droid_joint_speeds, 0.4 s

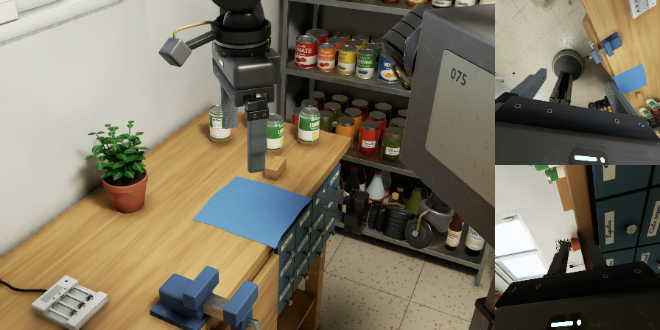R joints -42 15 -13 68 77 24 153, 94 -546 884, 73 -69 0, -1 -1 -100, 36. L joints 151 -13 -131 90 -26 58 -154, 454 -55 1392, 0 0 -100, 0 -100 0, 110. Torso joints 931. Camera 619 530 1723, -24 -82 -52, -96 29 -1

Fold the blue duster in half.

[0.01, -0.02, 0.03, -0.02, 0.00, 0.03, 0.01, 0.67, 0.00, 0.00, -0.01, 0.00, 0.00, 0.00, -0.01, 0.00, 0.000]
